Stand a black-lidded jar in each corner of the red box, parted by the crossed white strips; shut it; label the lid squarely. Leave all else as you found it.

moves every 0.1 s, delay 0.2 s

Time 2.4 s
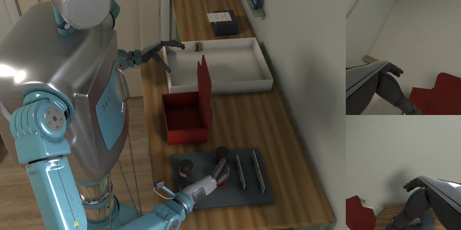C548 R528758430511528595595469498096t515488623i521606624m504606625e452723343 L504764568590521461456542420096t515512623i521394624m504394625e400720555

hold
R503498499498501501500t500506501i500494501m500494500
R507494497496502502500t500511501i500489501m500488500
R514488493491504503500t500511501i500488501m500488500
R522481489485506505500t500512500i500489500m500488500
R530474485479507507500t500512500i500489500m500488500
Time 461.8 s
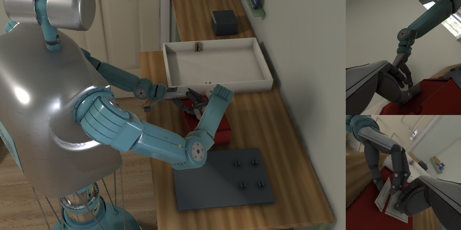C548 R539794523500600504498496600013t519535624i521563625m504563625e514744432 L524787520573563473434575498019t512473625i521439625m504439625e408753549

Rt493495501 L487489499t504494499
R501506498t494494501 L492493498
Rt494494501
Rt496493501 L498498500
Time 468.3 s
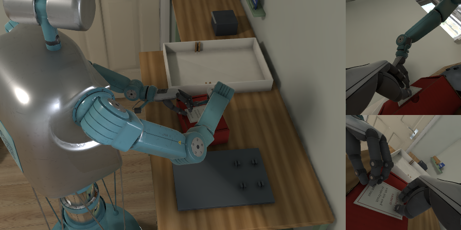C548 R540794526500600503498497600017t515531624i521563625m504563625e514743435 L516790520573563473434575498013t515468625i521439625m504439625e400755550

Rt500505499i500497499m500498499
Rt501510497i500494498m500496498
Rt501511497i500493498
R499506500 L500500500
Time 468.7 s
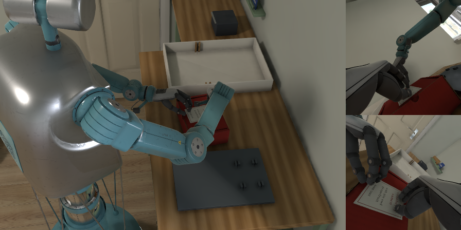C548 R540794526500600503498497600015t516531623i521561624m504561625e514743435 L515790520573563473434575498013t515468625i521439625m504439625e399755550

Ri500498500m500499500 L500500500
R499504500t500500501i500502501m500500501 Lt500501500i500499500m500499500
R499500500t500497501i500504501m500501501 L498499499t500507500i500493500m500493500
R499495500 L493496498t500512500i500488500m500488500
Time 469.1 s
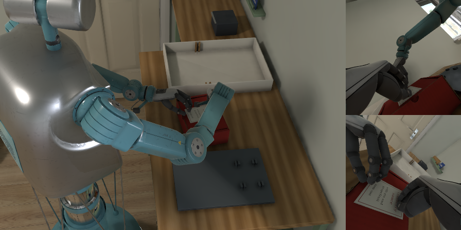C548 R540794526500600504498496600003t516539621i521556623m504558623e514743435 L515790520573563473434575498014t515468625i521439625m504439625e399755550

R498489500t500498501i500501501m500502501 L485489499t500513500i500487500m500487500
R497485499t499494502i500504501m500503501 L476482500
R492488498i500503501m500503501 L470477506
R486493497 L469474513
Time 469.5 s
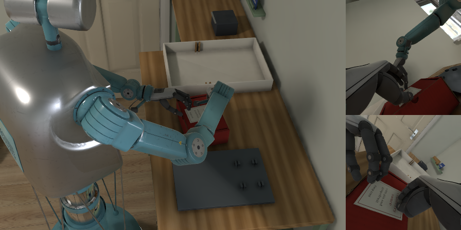C548 R540791526500600503498497600008t516536623i521559625m504560624e515743434 L511787519573563473434575498038t515480625i521426625m504426625e391757549

R482499497 L472473520
R482504496 L475474524
R487509497 L481479522
R494514498 L488486516
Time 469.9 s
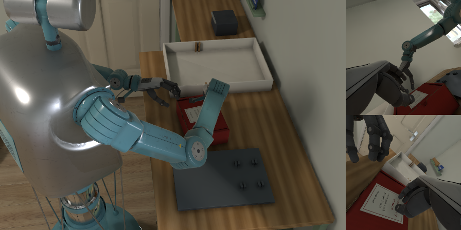C548 R533789524500600504498496600016t515532624i521562625m504562625e513745431 L497775526573563473434575498043t515482625i521424625m504424625e377753554

R498514500 L494492509
R500513500 L498497504
R500508500
hold
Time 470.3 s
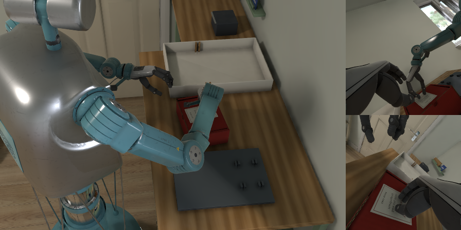C548 R531794524500600504498496600016t515531624i521562625m504562625e512747430 L494771531573563473434575498043t515482625i521424625m504424625e374749558

hold
Rt500500501
R500502500
R500497499
